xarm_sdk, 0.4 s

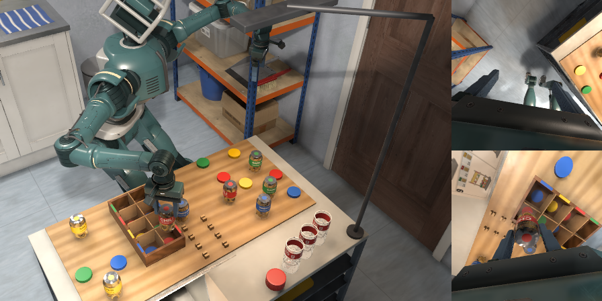R 393 -525 180, 1 0 -100, -99 -16 -1, 51. L 461 264 252, 0 0 -100, 0 -100 0, 110. Base. Camera 842 -1372 1292, -22 71 -67, 94 33 4
right.set_servo_cartesian([392.5, -525.2, 180.5, -179.4, -0.3, -80.9])
right.set_gripper_position(395)
left.set_servo_cartesian([461.0, 264.2, 252.3, 180.0, 0.0, 0.1])
left.set_gripper_position(850)
base.move(0.0, 0.0, 0.0)

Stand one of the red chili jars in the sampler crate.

right.set_servo_cartesian([391.9, -522.7, 170.8, -179.4, 0.1, -80.9])
right.set_gripper_position(379)
left.set_servo_cartesian([461.0, 264.1, 252.4, 180.0, 0.0, 0.1])
base.move(0.1, 0.0, 0.0)
